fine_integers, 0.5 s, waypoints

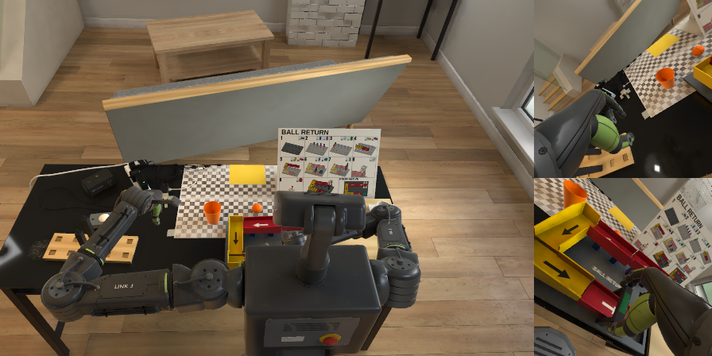R 334 -8 94, -1 -4 -100, 100 2 -1, 72, tips 14 3 124, 24 90 125, 6 91 125, -10 43 56, -22 42 51. L 403 423 226, 1 0 -100, -100 0 -1, 19, tips 15 -23 124, 15 -70 125, 7 -43 74, -10 -40 66, -22 -39 59. Base. Camera -424 151 1247, 70 -6 -71, -4 -100 5
33415,-802,9396,21854,22311,-591,7204,1429,309,12434,2445,8968,12531,569,9059,12528,-995,4339,5566,-2205,4210,5059,40264,42347,22604,-22223,22187,-102,1891,1455,-2302,12433,1515,-7044,12514,667,-4341,7420,-1005,-4007,6598,-2175,-3908,5936,0,0,0

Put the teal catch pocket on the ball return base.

33377,-807,9316,21863,22362,-600,8995,1525,-584,12436,2400,9965,12538,571,9958,12533,-992,4163,6102,-2156,3986,5536,40257,42299,22628,-22224,22187,-99,1886,1468,-2301,12373,1528,-7055,12581,664,-4340,7429,-1017,-4014,6594,-2155,-3896,5946,4,6,-1
